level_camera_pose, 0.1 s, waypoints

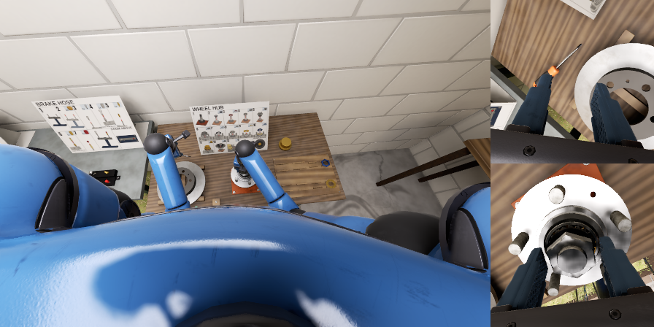R -1 773 297, 0 100 0, 96 0 -26, 58. L -318 671 363, -12 91 40, 42 41 -81, 44. Base. Camera 917, 0 92 40, 100 0 0
R500693324500600500596500474058 L421668341488591540542541419044 B500500500

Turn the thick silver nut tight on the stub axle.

R500693324500600500597500477036 B500501500
